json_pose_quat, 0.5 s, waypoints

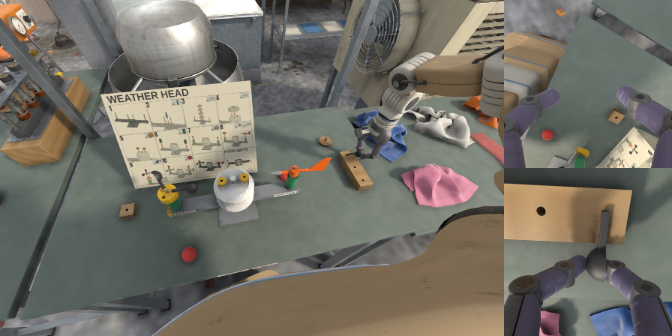R 374 -570 39, 0 0 -100, 99 -17 0, 0, tips 0 -8 145, 0 8 146. L 322 407 253, 0 0 -100, 94 34 0, 56, tips 0 37 146, 0 -36 146. Base. Camera 85 -28 598, 55 -22 -81, -37 -93 0
{"right": {"position": [0.374, -0.570, 0.039], "rotation": [0.002, -0.764, -0.645, -0.001], "gripper": 0.000, "thumb": [0.000, -0.008, 0.145], "index": [0.000, 0.008, 0.146]}, "left": {"position": [0.322, 0.407, 0.253], "rotation": [0.001, 0.572, 0.820, 0.000], "gripper": 0.056, "thumb": [0.000, 0.037, 0.146], "index": [0.000, -0.036, 0.146]}, "base": [0.000, 0.000, 0.000]}

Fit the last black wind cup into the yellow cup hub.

{"right": {"position": [0.374, -0.570, 0.047], "rotation": [0.029, -0.762, -0.646, -0.033], "thumb": [0.000, 0.006, 0.138], "index": [0.000, -0.015, 0.133]}, "left": {"rotation": [0.001, 0.572, 0.820, -0.001], "gripper": 0.057}}
